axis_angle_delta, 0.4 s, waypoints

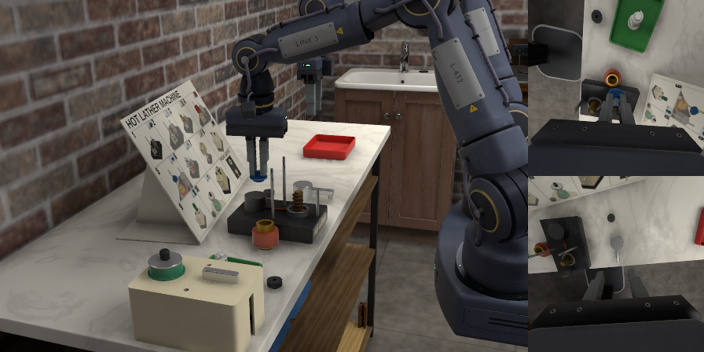R 484 -183 232, 0 0 -100, 0 -100 0, 41. L 523 90 170, 1 -4 -100, 99 11 1, 10. Base. Camera 132 1123 555, 32 -88 -34, -94 -34 -3

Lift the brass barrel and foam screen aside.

left position: -1.1 -0.4 -4.8; rotation: 0.79 0.21 -0.57 3.0; gripper: 0.0
base: 0.0 0.0 0.0
